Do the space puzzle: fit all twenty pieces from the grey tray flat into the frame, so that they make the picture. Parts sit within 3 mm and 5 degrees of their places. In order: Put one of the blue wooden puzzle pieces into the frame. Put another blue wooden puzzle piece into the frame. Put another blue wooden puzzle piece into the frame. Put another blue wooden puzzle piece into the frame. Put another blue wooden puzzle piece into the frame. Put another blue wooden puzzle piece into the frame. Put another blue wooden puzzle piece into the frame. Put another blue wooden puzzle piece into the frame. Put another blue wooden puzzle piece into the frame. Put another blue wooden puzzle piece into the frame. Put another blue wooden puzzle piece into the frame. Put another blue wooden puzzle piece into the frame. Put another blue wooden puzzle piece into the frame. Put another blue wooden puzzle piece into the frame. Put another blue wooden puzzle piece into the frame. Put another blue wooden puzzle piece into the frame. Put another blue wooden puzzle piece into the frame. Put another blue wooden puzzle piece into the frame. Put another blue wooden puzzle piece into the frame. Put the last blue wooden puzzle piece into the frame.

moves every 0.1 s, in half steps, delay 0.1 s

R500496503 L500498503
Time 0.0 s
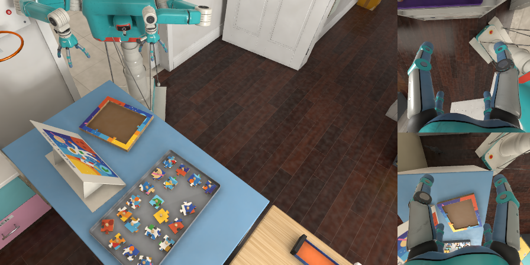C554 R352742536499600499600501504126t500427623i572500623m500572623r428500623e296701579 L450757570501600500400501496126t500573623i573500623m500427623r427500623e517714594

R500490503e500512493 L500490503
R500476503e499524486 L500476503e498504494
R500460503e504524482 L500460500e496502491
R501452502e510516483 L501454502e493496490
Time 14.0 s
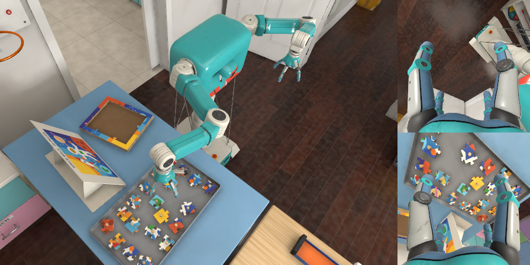C554 R480758371499600500426500433126t500427623i572500623m500572623r428500623e530724421 L631754531500600501436501423126t500573623i573500623m500427623r427500623e659723593

R498534501e497558492 L498536501e505544496
R498540501e494570492 L500540503e506550495
R498534501e493566490 L498532501e505548494
R498518501499500498500e491550491 L498518501e504534492
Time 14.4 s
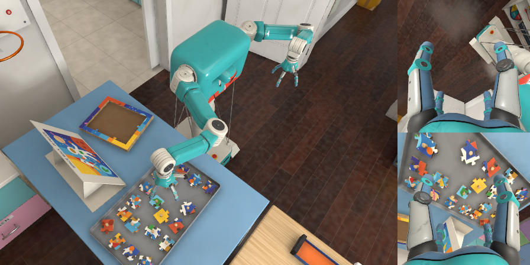C554 R480767371499600500426500433126t500427623i572500623m500572623r428500623e529738419 L631763531500600501436501423126t500573623i573500623m500427623r427500623e660733592

Re493528493 L497504502e501516494
hold
R497498502
hold
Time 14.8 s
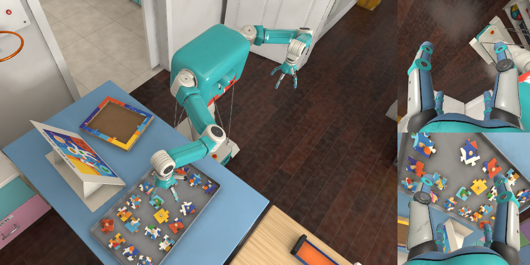C554 R480769371500600500426500433126t500427623i572500623m500572623r428500623e528745418 L631765531500600501436501423126t500573623i573500623m500427623r427500623e661737591

hold
R500500503t500507500i493500500m500493500r507500500
R502502506502496499500t500512500i488500500m500488500r512500500e508492504
R503504510502492499500e512490506
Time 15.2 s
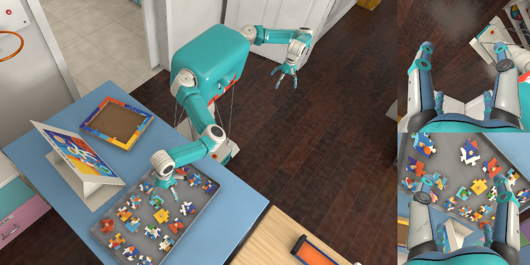C554 R480770371500600500426500433126t500429623i571500623m500571623r429500623e528745418 L631765531500600501436501423126t500573623i573500623m500427623r427500623e661737591

R504506516500490500500t500509499i490500499m500490499r510500499e520492510
R505510521500486500500t500506500i489500500m500489500r511500500e524490512
R508512524500484500500t500506500i489500500m500489500r511500500e530488518
R507514527500482500500t500505500i488500500m500488500r512500500e531484519
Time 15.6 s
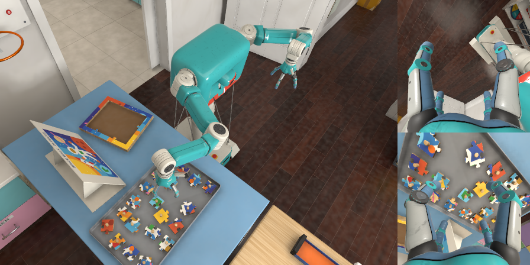C554 R481772374500600500431501427102t500442623i557500623m500557623r443500623e532743420 L631765531500600501436501423126t500573623i573500623m500427623r427500623e661737591

R508514529500482500500t500506500i489500500m500489500r511500500e532482521
R509514530500480500500t500507500i489500500m500489500r511500500e530480521
R509514530500480500500t500508500i488500500m500488500r512500500e527476520
R508514529500482500500t500509500i488500500m500488500r512500500e529476523
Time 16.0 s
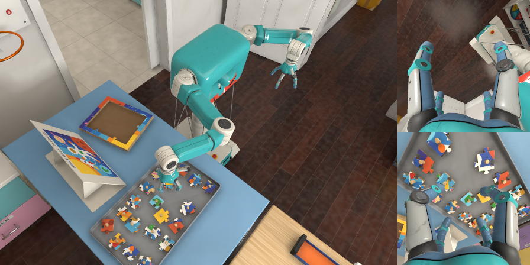C554 R484775380500600500442500419082t500449623i544500623m500544623r456500623e538739424 L631765531500600501436501423126t500573623i573500623m500427623r427500623e661737591

R508516529501482502500t500509500i488500500m500488500r512500500e525478521
R508514529501480502500t500510500i488500500m500488500r512500500e520490518
R508514529500480500500t500512500i487500500m500487500r513500500e520500518
R508516529500482500500t500512500i489500500m500489500r511500500e520506518
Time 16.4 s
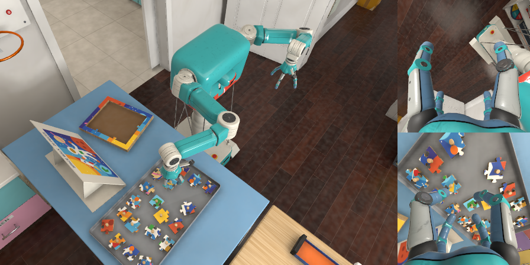C554 R486779386500600500454500411058t500459623i531500623m500531623r469500623e544735429 L631765531500600501436501423126t500573623i573500623m500427623r427500623e661737591

R510516527500482500500t500512500i494500500m500494500r506500500e520510518
R510514527500482500500t500512500i496500500m500496500r504500500e515514514
R508514529500482500500t500504498i492500497m500492497r508500497e516512516
R507514530500480500500t500514493i477500488m500477488r523500488
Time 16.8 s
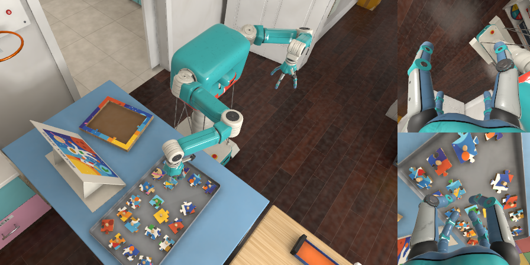C554 R488783392500600500467500406034t500474623i522500624m500522624r478500624e548736432 L631765531500600501436501423126t500573623i573500623m500427623r427500623e661737591

R508514529500480500500t500503500i496500499m500496499r504500499
R508514529502482499500t500512497i487500494m500487494r513500494
R508516529502482499500t500495504i512500506m500512506r488500506
R508516529500480500500t500498502i510500504m500510504r490500504
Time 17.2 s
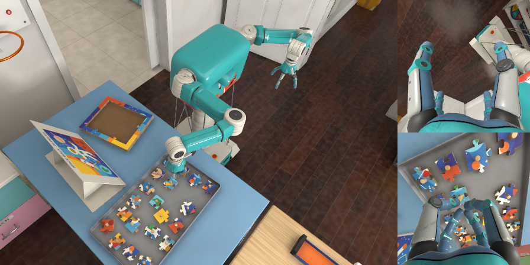C554 R490786398500600500481500402014t500482621i510500619m500510619r490500619e552738436 L631765531500600501436501423126t500573623i573500623m500427623r427500623e661737591

R508514529500480500500
R508514529500482500500
R508514529500482500500
R508516529500480500500
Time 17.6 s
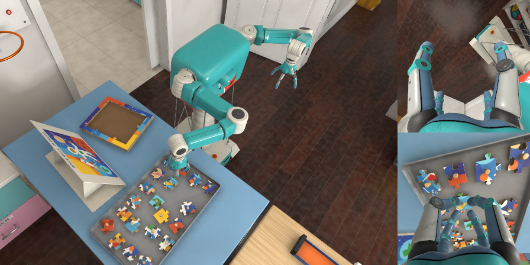C554 R492790404500600500495500400025t500480623i519500623m500519623r481500623e555741440 L631765531500600501436501423126t500573623i573500623m500427623r427500623e661737591

R508516529500480500500
R507516527500482500500
R506518525500484500500
R506518523500486500500
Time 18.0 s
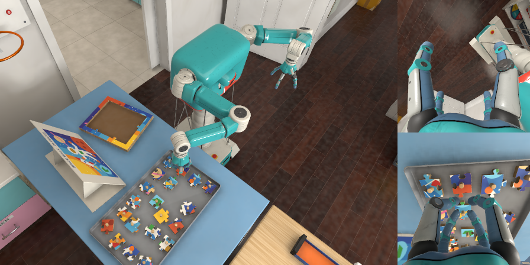C554 R495794409500600500510500400026t500480623i519500623m500520623r481500623e558743444 L631765531500600501436501423126t500573623i573500623m500427623r427500623e661737591

R507516520500488500500
R503514515502490499500
R503512510
R500510507500496500500
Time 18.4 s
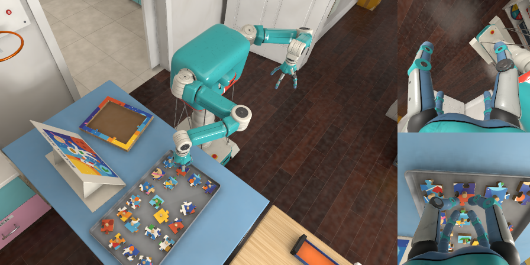C554 R496798413500600500519500402026t500480623i519500623m500520623r481500623e560746447 L631765531500600501436501423126t500573623i573500623m500427623r427500623e661737591

R499508506
hold
hold
hold
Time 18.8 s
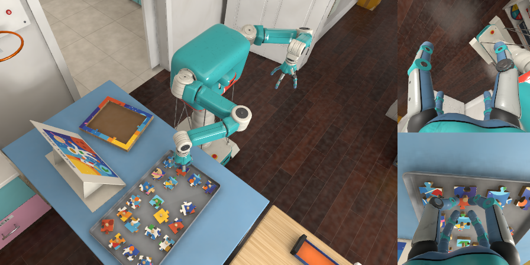C554 R496800414500600500521500402026t500480623i519500623m500520623r481500623e560747448 L631765531500600501436501423126t500573623i573500623m500427623r427500623e661737591

R503512500
R504526499
R503534500
R501532502t500504500i496500500m500496500r504500500
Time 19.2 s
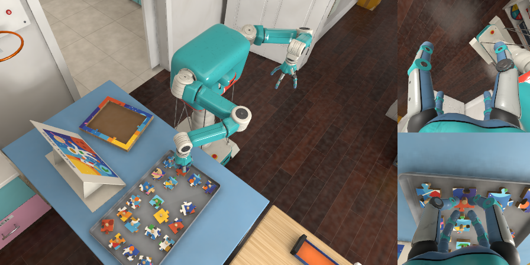C554 R497803414500600500521500402026t500480623i519500623m500520623r481500623e561749449 L631765531500600501436501423126t500573623i573500623m500427623r427500623e661737591

R501524502t500505500i495500500m500495500r505500500
R500514500t500505500m500495500
R498506501t500505500i495500500m500495500r505500500
Rt500505500i495500500m500495500r505500500
